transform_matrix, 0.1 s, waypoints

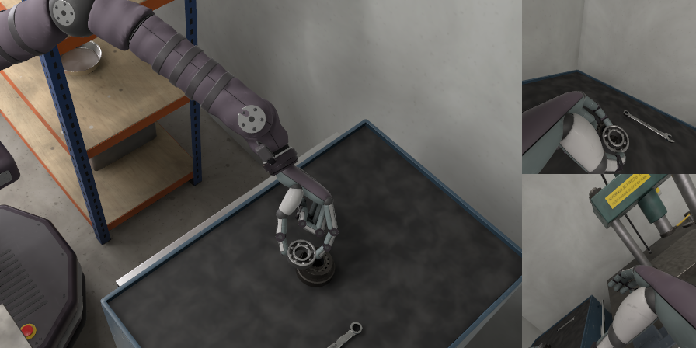R 478 -89 188, 52 83 -22, 85 -51 7, 114, tips 15 -24 137, 21 109 141, 4 109 141, -13 110 136, -28 111 118. L 769 503 63, 54 -57 -62, -72 -69 1, 28, tips 15 -11 140, 15 -70 141, 7 -38 65, -9 -36 57, -23 -36 52. Camera 1091 52 1048, -41 41 -81, 65 76 6
right matrix: 0.057 0.855 0.516 0.478 0.224 -0.515 0.828 -0.089 0.973 0.068 -0.221 0.188; gripper: 0.114; thumb: 0.015 -0.024 0.137; index: 0.021 0.109 0.141; middle: 0.004 0.109 0.141; ring: -0.013 0.110 0.136; little: -0.028 0.111 0.118
left matrix: 0.438 -0.720 0.539 0.769 -0.445 -0.694 -0.565 0.503 0.781 0.008 -0.625 0.063; gripper: 0.028; thumb: 0.015 -0.011 0.140; index: 0.015 -0.070 0.141; middle: 0.007 -0.038 0.065; ring: -0.009 -0.036 0.057; little: -0.023 -0.036 0.052

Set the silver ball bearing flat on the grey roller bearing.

right matrix: 0.056 0.855 0.516 0.478 0.222 -0.514 0.828 -0.089 0.973 0.068 -0.218 0.188
left matrix: 0.438 -0.710 0.552 0.788 -0.443 -0.704 -0.555 0.524 0.782 -0.001 -0.623 0.059; gripper: 0.012; thumb: 0.016 -0.030 0.137; index: 0.017 -0.051 0.135; ring: -0.009 -0.036 0.058
